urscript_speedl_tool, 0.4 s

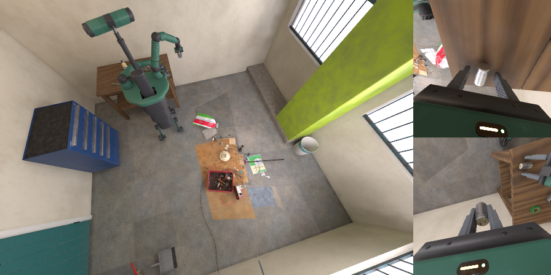R -383 1339 1781, -7 96 27, -97 0 -23, 26. L -616 1605 1718, 34 94 3, -10 0 100, 60. Base. Camera 2402, -1 92 38, 100 1 0

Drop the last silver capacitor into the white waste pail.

speedl(in_tool([0.000, 0.000, 0.000, 0.00, 0.00, 0.00]), a=5) # right
rq_move(255) # right
speedl(in_tool([0.000, 0.001, 0.000, 0.00, 0.00, 0.00]), a=5) # left
rq_move(201) # left
set_base([0.000, 0.000, 0.000])
